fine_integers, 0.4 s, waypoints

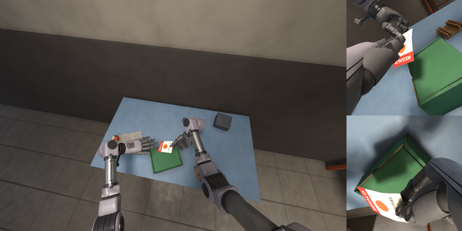R 454 -55 186, -27 94 -22, -11 -25 -96, 0, tips 15 41 124, 21 52 125, 5 52 125, -12 42 56, -28 39 51. L 463 136 169, 3 -25 -97, -11 96 -26, 29, tips 55 -104 74, 30 -143 97, 5 -153 102, -20 -145 98, -44 -122 86. Base. Head -12 60. Camera 225 -14 978, 49 -10 -87, -21 -98 0
45392,-5520,18597,-17974,-908,3262,0,1494,4125,12395,2081,5181,12546,500,5153,12482,-1169,4193,5591,-2755,3928,5119,46308,13595,16867,-1722,30991,-4037,2927,5538,-10392,7403,3029,-14303,9656,500,-15336,10190,-2011,-14479,9754,-4421,-12179,8567,0,0,0,-2080,10465

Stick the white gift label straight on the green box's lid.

45489,-5648,18493,-17974,-891,3245,0,1697,5667,11794,1985,4218,12152,500,4520,12172,-1156,4197,5583,-2722,3896,5197,46310,13604,16894,-1747,31002,-4048,2942,5547,-10390,7400,3064,-14302,9652,500,-15339,10185,-1959,-14400,9785,-4430,-12160,8567,-4,6,-5,-2082,10465
